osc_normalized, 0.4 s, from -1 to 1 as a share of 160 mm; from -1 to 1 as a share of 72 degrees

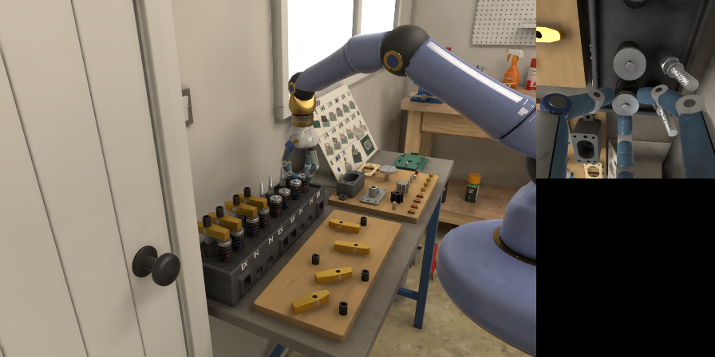R 632 -137 132, -1 0 -100, 91 -41 -1, 29, tips 0 -23 145, 19 12 145, -20 11 145. Base. Camera 142 823 594, 49 -77 -40, -85 -52 -3

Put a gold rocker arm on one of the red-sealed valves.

[-0.085, 0.031, 0.163, 0.000, 0.000, 0.142, 0.54, 0.000, -0.013, 0.011, 0.015, 0.005, 0.007, -0.012, 0.010, 0.007, 0.000, 0.000, 0.000]
